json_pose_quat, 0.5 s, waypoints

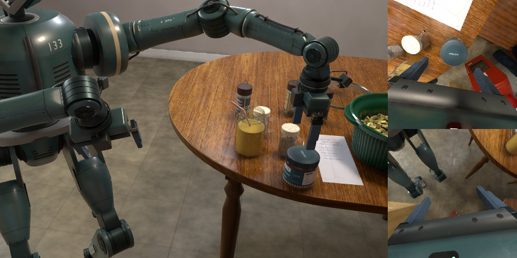R 386 96 167, -38 34 -86, 38 91 19, 110. L 525 544 154, -1 -1 -100, 89 -46 0, 110. Camera 1099 -130 674, -72 44 -53, 51 86 3
{"right": {"position": [0.386, 0.096, 0.167], "rotation": [0.225, -0.167, -0.950, -0.138], "gripper": 0.110}, "left": {"position": [0.525, 0.544, 0.154], "rotation": [0.002, 0.855, 0.519, -0.005], "gripper": 0.110}}

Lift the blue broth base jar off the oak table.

{"right": {"position": [0.388, 0.102, 0.166], "rotation": [0.242, -0.183, -0.941, -0.152]}, "left": {"position": [0.531, 0.546, 0.137], "rotation": [0.002, 0.924, 0.382, 0.002]}}
